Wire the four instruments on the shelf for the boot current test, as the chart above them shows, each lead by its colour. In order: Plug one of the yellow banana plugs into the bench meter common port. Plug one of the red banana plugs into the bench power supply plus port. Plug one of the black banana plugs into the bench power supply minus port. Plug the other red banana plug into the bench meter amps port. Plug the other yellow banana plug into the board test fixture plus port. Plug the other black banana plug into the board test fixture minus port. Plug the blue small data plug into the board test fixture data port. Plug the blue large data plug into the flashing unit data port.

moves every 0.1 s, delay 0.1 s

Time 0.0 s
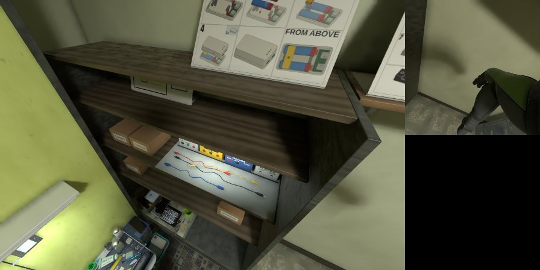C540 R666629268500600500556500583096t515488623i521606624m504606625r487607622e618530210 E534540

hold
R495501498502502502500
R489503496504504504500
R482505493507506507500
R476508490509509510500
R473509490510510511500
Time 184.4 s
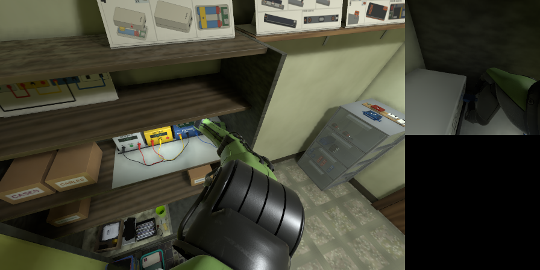C545 R523667429499589546599493515008t518530606i518563608m507543574r490540566e526604337 E437545

Ri501495500
Rt500500499i500497499
R499500500t501509497i502493496m500500498r500500498
Rt501515493i502488492m500500497r500500497
R499500500500500500500t502517492i503486491m500500497
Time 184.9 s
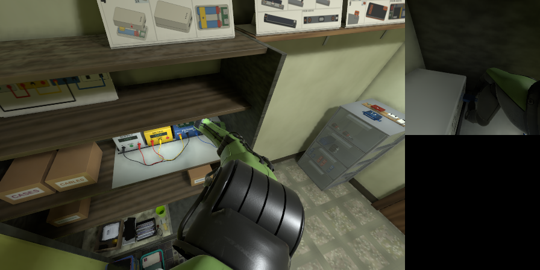C545 R523667429499589546599493515005t517530606i518558608m507543574r490540566e526604337 E437545

Rm500500497r500500497
R500500501i503485491m500500497r500500497
Rm500500497
R500500502m500500497r500500497
R499500503
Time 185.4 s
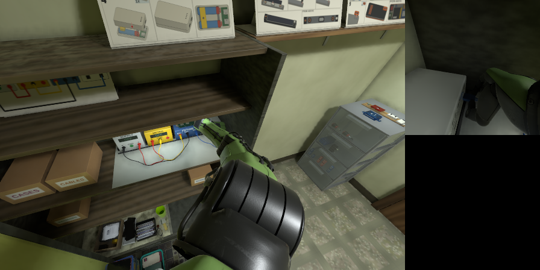C545 R523667429499589546599493515004t518532607i519559608m507543568r490540561e526604338 E437545

R499500503500500500500i502484490m500500497r500501497
R499499503500500501500
R499499503
R499499503m500501498r500501498
R499499503
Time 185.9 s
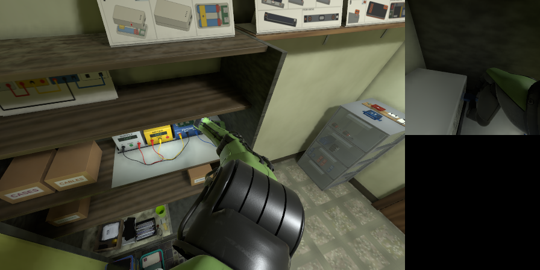C545 R523666430499589546599493515003t516533606i518559609m507544564r490542557e525604338 E437545

R499499504
hold
R498499504500499501500
hold
R498499505
R498499505499500502500
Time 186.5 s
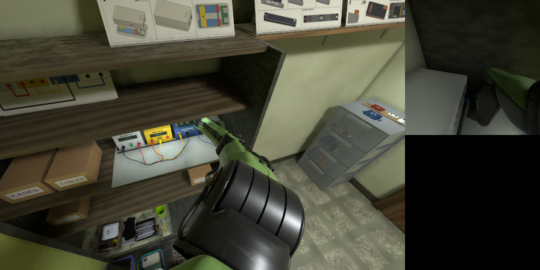C545 R523666430498589546599494515003t516533606i518559609m507544563r490542556e525604339 E437545

R498499505
R498499505
hold
R497499506
hold
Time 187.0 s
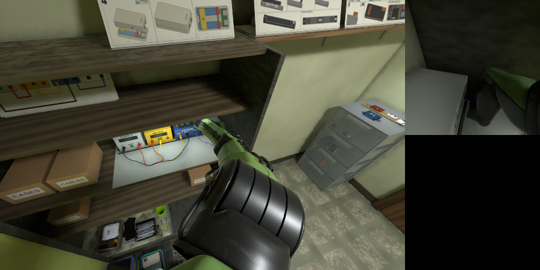C545 R523668430497589545599496515003t515534606i518559609m507544563r490542556e523604339 E437545

R497499506
R497499507
hold
R497499507500499501500
hold
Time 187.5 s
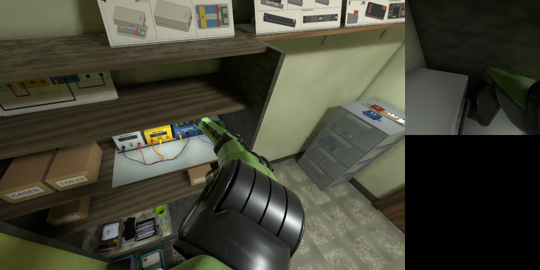C545 R522666431497589545599495515003t515534605i518559609m507544563r490542556e523603340 E437545

hold
R499500503
R500502500501500500500e503499498
R500501499501500499500
R500500499500500498500
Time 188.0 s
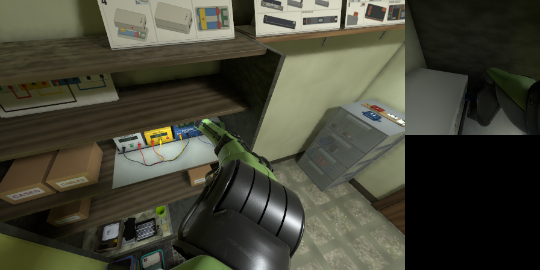C545 R523668430497589546599495515003t516534605i518559609m507544563r490542556e524604338 E437545

R500498499
R500498498
hold
hold
R500499499500500500500t501511495i502487493r500501500
Rt501504498i501495498
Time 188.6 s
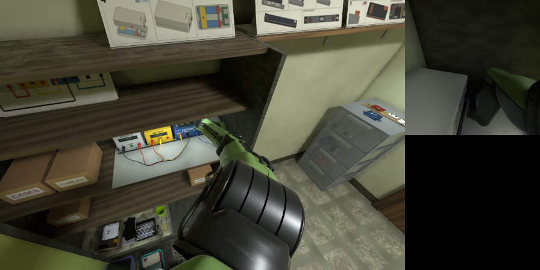C545 R523667429499589546599494515003t517534606i518559609m507544563r490542556e525604337 E437545

Rt500499500i500501500r500499500
Rt500498500i500502500r500499500
Rt500496501i500503500
Rt500495501i500504500
Rt500491501i499509499m500499505r500499504
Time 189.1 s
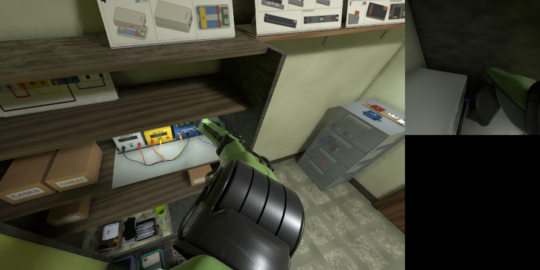C545 R523667429499589546599494515007t516531606i518562609m507544563r490542556e525604338 E437545

Rt501495500i499506499m500499507r500499505
Rt501498499m500499507r500499505
Rm499500506r500499506
hold
R500497498500500499500m500500503r500500504
